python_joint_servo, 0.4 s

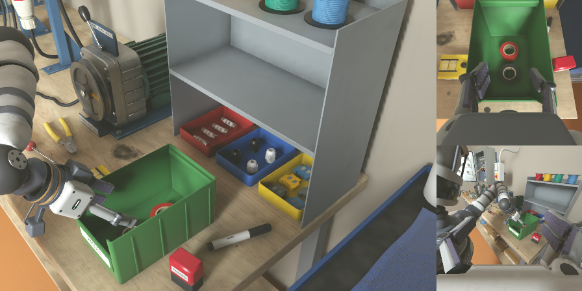R joints 145 70 81 116 3 -50 117, 288 -82 360, -8 99 -7, 99 9 5, 120. L joints 158 53 58 141 -95 -98 123, 349 293 115, 46 46 -76, 71 -71 0, 80. Torso joints 413. Camera 559 -236 677, -4 79 -62, 100 5 0
right.servo_j([2.535, 1.216, 1.422, 2.019, 0.047, -0.880, 2.034])
right.gripper.move(0.120)
left.servo_j([2.763, 0.923, 1.011, 2.465, -1.660, -1.711, 2.142])
left.gripper.move(0.080)
torso.move(0.413)

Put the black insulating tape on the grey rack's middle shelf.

left.servo_j([2.739, 0.929, 0.986, 2.472, -1.698, -1.696, 2.153])
